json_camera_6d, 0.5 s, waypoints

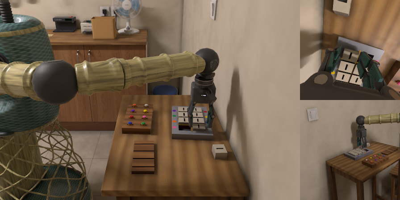R 187 76 989, 0 89 45, -100 -3 6, 57. Camera 571, 0 -89 -45
{"arm": {"position": [0.187, 0.076, 0.989], "rotation": [-0.070, 0.446, -0.892, -0.998, -0.029, 0.063], "gripper": 0.057}}

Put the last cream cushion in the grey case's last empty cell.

{"arm": {"position": [0.229, 0.118, 0.885], "rotation": [0.016, 0.445, -0.895, -1.000, 0.007, -0.014], "gripper": 0.054}}
